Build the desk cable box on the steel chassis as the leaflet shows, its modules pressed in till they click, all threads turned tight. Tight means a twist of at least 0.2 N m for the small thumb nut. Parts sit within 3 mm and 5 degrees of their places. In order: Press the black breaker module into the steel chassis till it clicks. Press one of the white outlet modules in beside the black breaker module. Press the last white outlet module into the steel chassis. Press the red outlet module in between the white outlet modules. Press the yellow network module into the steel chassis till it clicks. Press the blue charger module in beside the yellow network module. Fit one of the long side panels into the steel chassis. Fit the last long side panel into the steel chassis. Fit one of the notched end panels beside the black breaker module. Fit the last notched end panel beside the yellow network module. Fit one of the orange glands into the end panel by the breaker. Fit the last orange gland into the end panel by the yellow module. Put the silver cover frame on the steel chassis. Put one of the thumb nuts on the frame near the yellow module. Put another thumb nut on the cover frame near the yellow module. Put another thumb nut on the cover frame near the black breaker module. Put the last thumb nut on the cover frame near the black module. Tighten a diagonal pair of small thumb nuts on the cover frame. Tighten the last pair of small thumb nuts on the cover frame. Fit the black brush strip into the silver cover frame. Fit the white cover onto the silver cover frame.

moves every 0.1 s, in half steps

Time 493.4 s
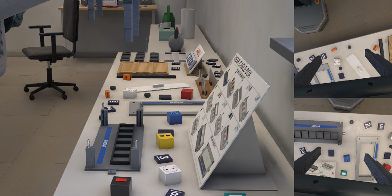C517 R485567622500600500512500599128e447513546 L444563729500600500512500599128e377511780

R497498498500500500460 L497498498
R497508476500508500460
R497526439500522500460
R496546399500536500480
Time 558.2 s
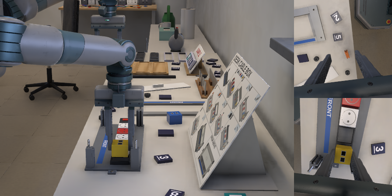C517 R480632544500600500600500498044e421547484 L459601695500600500400500501070e419528770

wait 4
R499504502
R499510502500498500500
R499518502
R499522502
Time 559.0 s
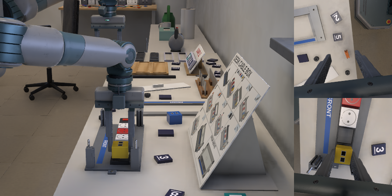C517 R480633544500600500600500499044e422547484 L459601695500600500400500501070e419528770

R497526500
R497526500
R497526500
R497524500 L500498500
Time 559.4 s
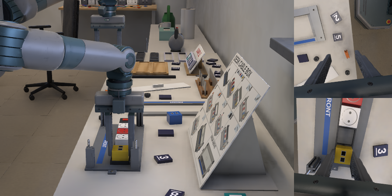C517 R480636544500600499600500499044e422549485 L459601695500600500400500501070e419528770

R497522500
hold
R497504500
R497496500
R497494500
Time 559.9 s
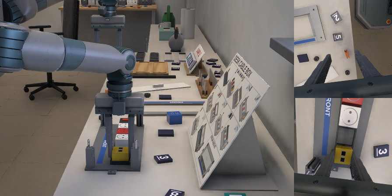C517 R480637544500600500600500499044e422550485 L459601695500600500400500501070e419528770

hold
hold
hold
R499496502
R499500502500500500514
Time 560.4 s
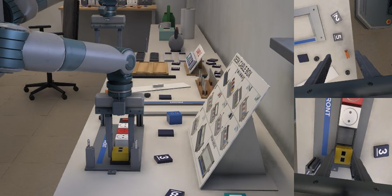C517 R480637544500600500600500499044e422550485 L459601695500600500400500501070e419528770

hold
hold
hold
hold
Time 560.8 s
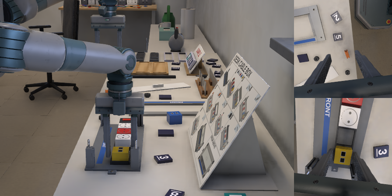C517 R480637544500600500600500499058e422550485 L459601695500600500400500501070e419528770

hold
R498468499
R498434499e499464502
R498398499e492448497
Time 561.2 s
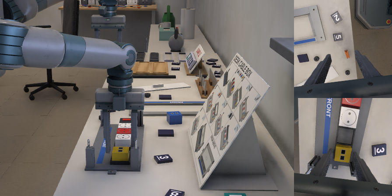C517 R480632544500600500600500499058e422548485 L459601695500600500400500501070e419528770

R496380495e488436496
R487378466500498500500
R477388432502494501500
R466420390502492501500
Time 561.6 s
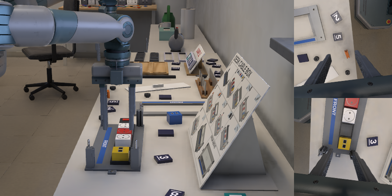C517 R478613538500600500600500500058e417539482 L459601695500600500400500501070e419528770

R457456361502492501510
R452484343499492502500
R450496336499492502500e393514433
R451500335499492502500e393514440
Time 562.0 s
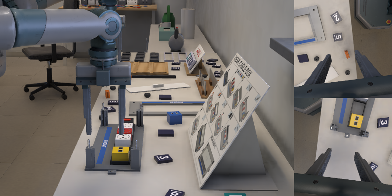C517 R471610514500600500600500505068e401539470 L459601695500600500400500501070e419528770

R450502336500492500500
R451502342500492500500
R454500351
R461500376497494500500
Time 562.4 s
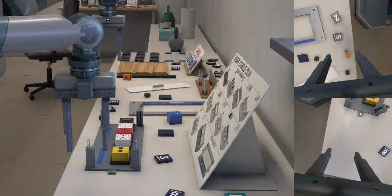C517 R464610490500600501600500509068e384542462 L459601695500600500400500501070e419528770

R468500404
R480500439497496500500
hold
hold
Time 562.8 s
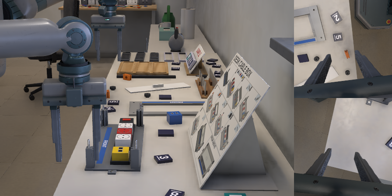C517 R461611479500600501599500511068e378544460 L459601695500600500400500501070e419528770

hold
hold
hold
B501504500
B503510501
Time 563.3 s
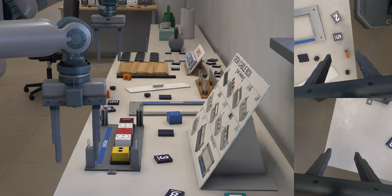C517 R461611480500600500599500511068e378544460 L460600695500600500400500501070e420528770

B505518502
B507526503
B508533503
B510540504
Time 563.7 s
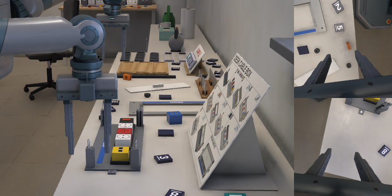C517 R467611492500600500599500512068e383544470 L464601708500600500400500500070e422528781

B512546504
B514551505
B515556505
B515561506
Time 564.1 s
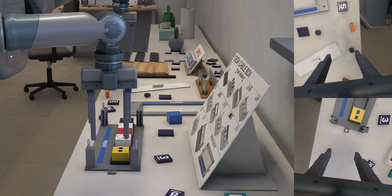C517 R477611515500600500599500513068e393544491 L471601731500600500400500499070e428528802

B516565506
B517568507
B518571507
B519572507
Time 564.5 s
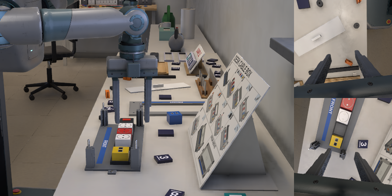C517 R490611546500600500599500515068e406544519 L479601761500600500400500497070e435528831

B519572507
B519572507
B518571506
B518569506
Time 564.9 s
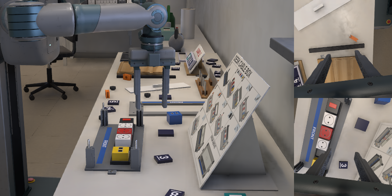C517 R501611574500600500599500517068e419544550 L487601789500600500400500495070e442528862

B517566506
B516563506
B515558506
B514553506
